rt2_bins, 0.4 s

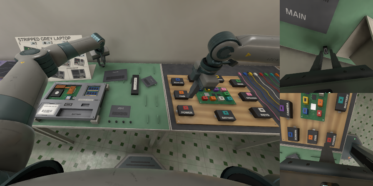R 453 -250 135, 0 0 -100, -100 1 0, 0. L 862 349 27, 35 25 -90, -57 82 1, 30. Base. Camera 132 2 554, 62 2 -78, 3 -100 0

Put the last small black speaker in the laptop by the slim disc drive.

0 128 128 128 128 128 128 255 127 128 127 128 128 128 196 128 128 128
